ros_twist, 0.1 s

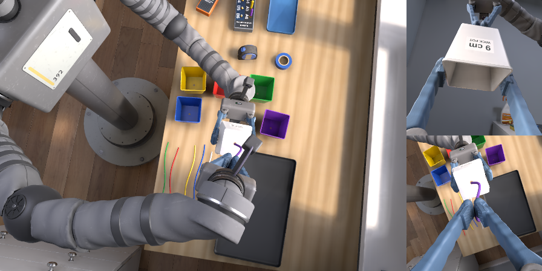R 609 -3 494, -9 38 -92, 97 22 0, 1. L 588 64 356, 29 -70 65, -92 -39 -1, 84. Camera 592 -81 1211, -9 13 -99, 83 56 0

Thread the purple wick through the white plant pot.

right_twist: {linear: {x: 0.000, y: 0.000, z: 0.000}, angular: {x: 0.00, y: 0.00, z: 0.00}}
right_gripper: {position: 0.005}
left_twist: {linear: {x: 0.000, y: 0.000, z: 0.000}, angular: {x: 0.00, y: 0.00, z: 0.00}}
left_gripper: {position: 0.082}
